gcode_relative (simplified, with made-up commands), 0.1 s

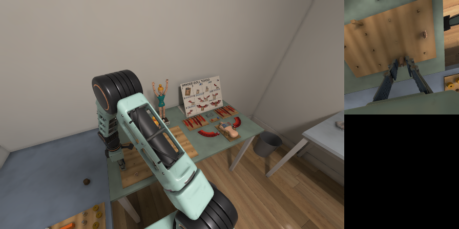R 476 207 38, -1 1 -100, -100 0 1, 27. Base. Camera -2 100 766, 70 -32 -64, -41 -91 0

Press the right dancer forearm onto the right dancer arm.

G91 G1 X-0.1 Y0.1 Z-1.2
